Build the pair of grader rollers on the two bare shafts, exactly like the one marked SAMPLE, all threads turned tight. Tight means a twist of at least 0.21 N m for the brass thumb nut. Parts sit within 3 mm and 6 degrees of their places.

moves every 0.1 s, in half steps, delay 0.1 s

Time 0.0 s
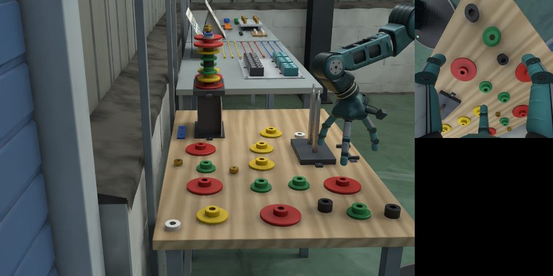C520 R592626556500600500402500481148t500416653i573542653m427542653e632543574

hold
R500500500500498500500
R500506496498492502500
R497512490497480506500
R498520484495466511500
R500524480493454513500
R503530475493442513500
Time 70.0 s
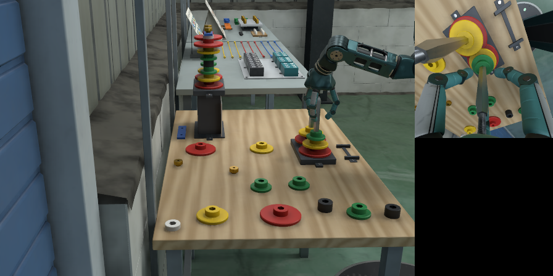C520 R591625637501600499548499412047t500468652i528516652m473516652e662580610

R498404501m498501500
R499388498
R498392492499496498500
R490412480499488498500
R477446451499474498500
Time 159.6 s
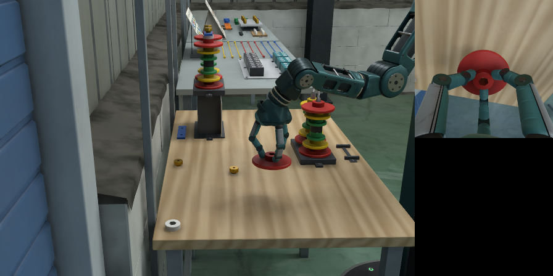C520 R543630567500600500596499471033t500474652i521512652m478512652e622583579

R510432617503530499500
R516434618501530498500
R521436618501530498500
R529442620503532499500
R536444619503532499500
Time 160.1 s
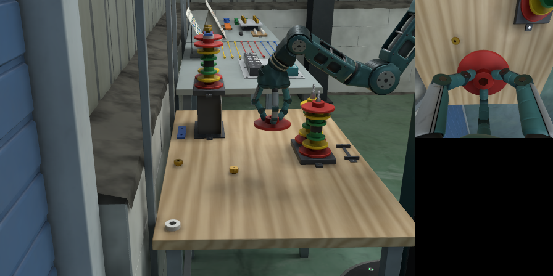C520 R548613597501600500585499447033t500474652i521512652m478512652e621584590

R544448617501532498500
R552452614500534500500
R559458614502536501500
R567462611503536499500
R575468606501536498500
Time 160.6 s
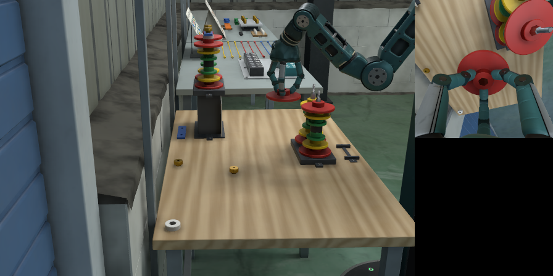C520 R563600630500600500562500421033t500474652i521512652m478512652e623584604

R581474603501536498500
R591480597501538498500
R594484587501538498500
R579490568501530498500
R559496547501522498500
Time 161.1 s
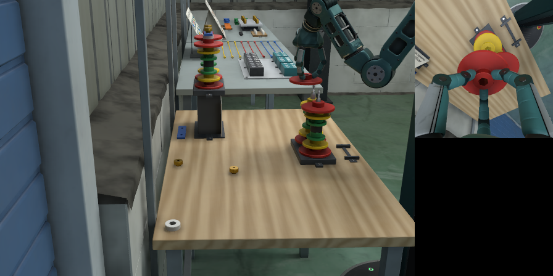C520 R584595653500600500536500407033t500474652i521512652m478512652e628585613

R531498523501512498500
hold
R500500500
hold
R500502500
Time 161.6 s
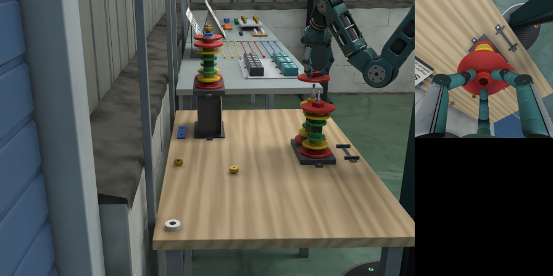C520 R590595657501600500529500404033t500474652i521512652m478512652e631586616

R503512499503502499500
R505522498t500513495i486491493m514490493
R503528499500502500500i486491493m514490493
R500530500i486491493m514490493
R500532500i486491493m514490493
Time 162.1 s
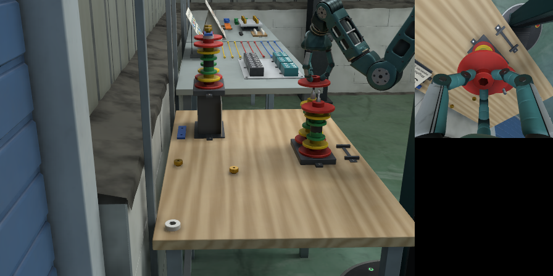C520 R590600657501600500528500404033t500474652i521512652m478512652e634587614

R500530500i486491493m514490493
R501530498i486491493m514490493
R500530500i486491493m514490493
R500530500i486491493m514490493
R502528501t500510496i489493495m511492495
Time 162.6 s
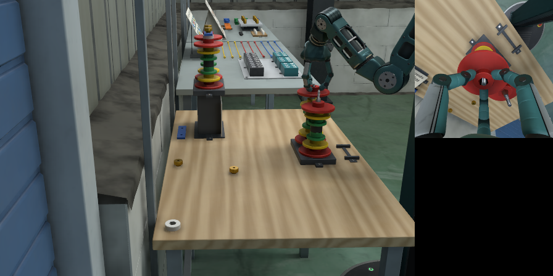C520 R590609657501600500528500404033t500474652i521512652m478512652e639590610

R500518500t500503499i496497499m504497499
Rt500499500i501500500m499500500
Rt500499500i501501500
Rt500498500i501501500m499501500
Rt500498500i502501500m498501500
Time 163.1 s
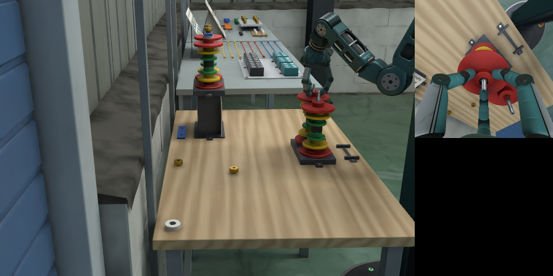C520 R590612657501600500527500404037t500472653i523513652m477513652e640590610

Rt500496500i503502500m497502500
Rt500497500
Rm498501500
Ri502501500
Rm499501500
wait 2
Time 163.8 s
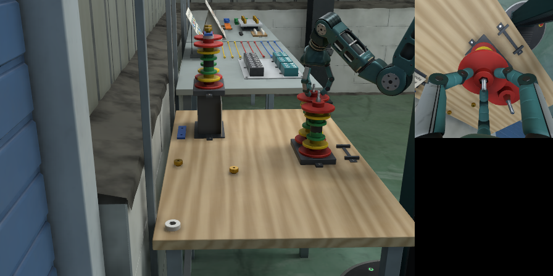C520 R590611657501600500527500404046t500469653i527516652m473516652e640590610

R501478498t500495500i505503500m495503500
R501458498t500494500
R500448500
R496452498500498500500
R484460480502490501500
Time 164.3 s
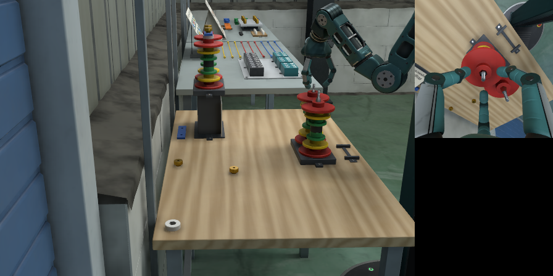C520 R590602657501600501528500404057t500463653i532518652m468518653e635588612

R470468459503482504500
R455476432506472506500
R442480410507464508500
R436484395507458508500
R436486391507456508500
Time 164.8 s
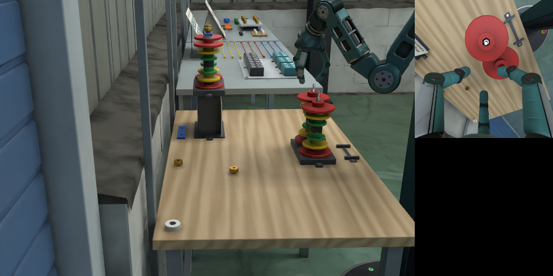C520 R579596641495600505549507413057t500463653i532518652m468518653e632588607

R439490390505456507500
R440490388506456506500
R439490385506456506500
R443492383504456505500
R445494382503458506500
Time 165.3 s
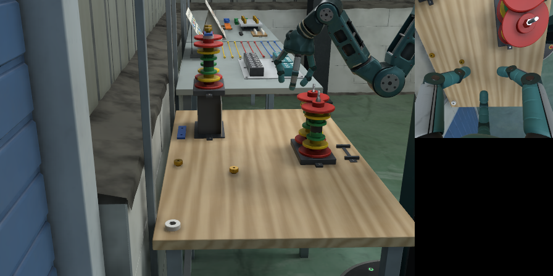C520 R562593611488599508579515440057t500463653i532518652m468518653e628588596

R447494383503460506500
R448496381502462508500
R450496382500462509500
R455498381499464511500
R458498380499466511500
